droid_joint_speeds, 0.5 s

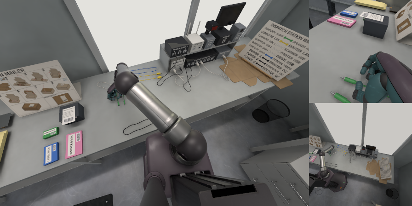R joints -42 76 -29 53 -109 -88 88, 467 382 29, -47 -12 -87, -25 97 0, 8, tips 18 30 106, 18 64 108, 6 43 74, -10 40 66, -21 39 60. Torso joints 685. Base. Head -6 61. Camera 8 149 753, 48 -6 -87, -11 -99 0

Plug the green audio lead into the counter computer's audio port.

[-0.02, 0.03, 0.02, 0.10, 0.02, 0.07, -0.10, 0.92, 0.000, 0.000, 0.000, 0.000, 0.000, 0.000, 0.000, 0.000, 0.000, 0.000, 0.000, 0.000, 0.000, 0.000, 0.000, 0.000, 0.000, 0.000, 0.000, 0.00, 0.00]
